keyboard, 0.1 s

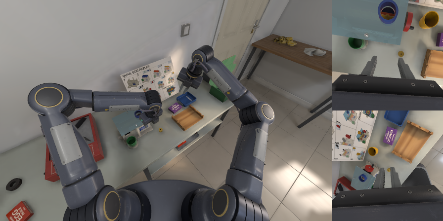R 90 463 531, -24 95 17, 89 29 -35, 13. L -88 594 408, -14 97 18, 76 -1 64, 52. Base. Camera 1557, 0 77 64, 100 0 0

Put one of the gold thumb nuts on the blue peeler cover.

L> d10 f15 w9 k2 l2
